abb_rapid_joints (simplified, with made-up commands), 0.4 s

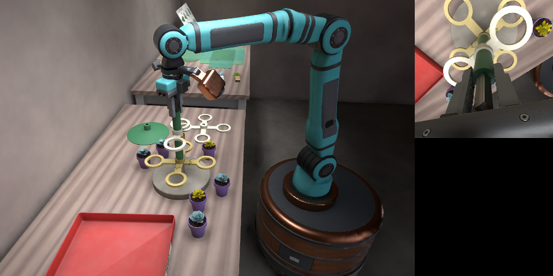R joints -7 5 87 0 88 -127, 701 80 297, 0 0 -100, -72 -69 0, 26. Base. Camera 779 913 747, -18 -81 -56, -97 22 -1
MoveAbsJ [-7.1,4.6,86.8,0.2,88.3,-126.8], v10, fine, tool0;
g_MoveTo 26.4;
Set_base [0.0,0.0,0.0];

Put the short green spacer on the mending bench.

MoveAbsJ [-7.1,5.0,82.4,0.2,92.3,-126.8], v80, fine, tool0;
g_MoveTo 20.5;
